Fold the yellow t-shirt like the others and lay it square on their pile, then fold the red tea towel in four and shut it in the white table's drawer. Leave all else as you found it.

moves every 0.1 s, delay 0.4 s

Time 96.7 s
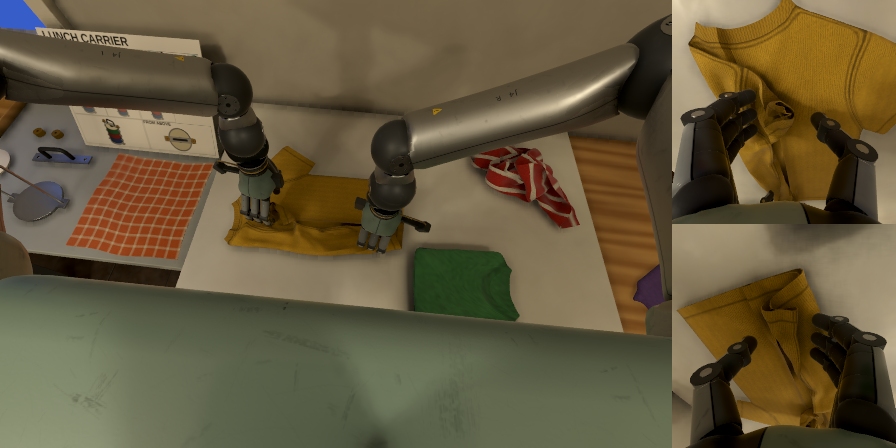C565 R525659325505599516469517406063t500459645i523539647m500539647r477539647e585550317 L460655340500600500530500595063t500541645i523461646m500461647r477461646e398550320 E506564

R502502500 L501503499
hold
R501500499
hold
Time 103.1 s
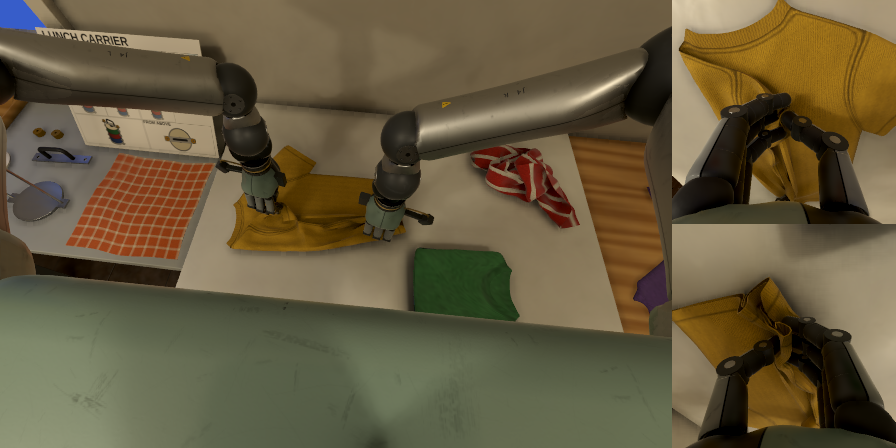C565 R527660328503599510472510405002t500491643i523506645m500511646r477505644e588551315 L462654341500600500529500596002t500506643i523498643m500487648r477498644e400550321 E506564

R501483495497497501500e504487498 L501472491e500474498
R501482494498497500500e503488499 L502471491e500474497
R500482492499497500500t500510496e503490498 L501473489499499500500e501475496
R500480492500497500500e503488498 L501471490e499475494
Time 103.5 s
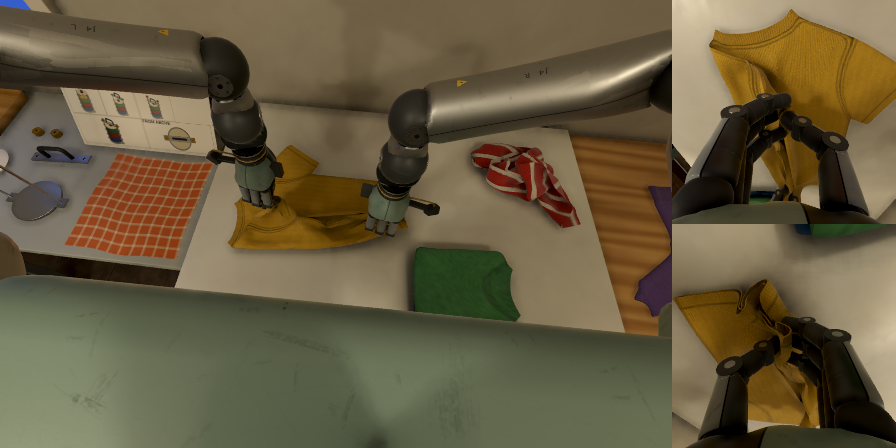C565 R527652326501600503476503403002t500491643i523506645m500511646r477505644e591546315 L462642338500600501527499596001t500506643i523499643m500487648r477498644e398543320 E506564

R500481491500497500500e503488498 L501470489500499500500e500473493
R500480490500497500500m500491497r500497499 L501470488500499500500e500473492
R500479489500497500500t500510495i500496499 L501470487e498478491
R500481490500497500500 L500472487499499500500e498481491
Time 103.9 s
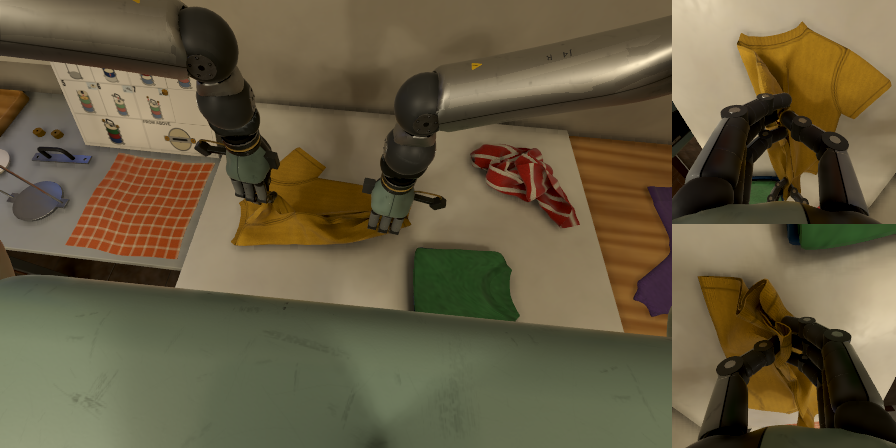C565 R527645324500600500480500402001t500492643i523506645m500511646r477505644e592541314 L462630334500600501525499597001t500506643i523499643m500487648r477498644e397532318 E506564

R500483491 L500476489e500479491
R500486493500498500500 L500482492500499500500e502481492
R500492494 L500488494
R500495497 L500492496
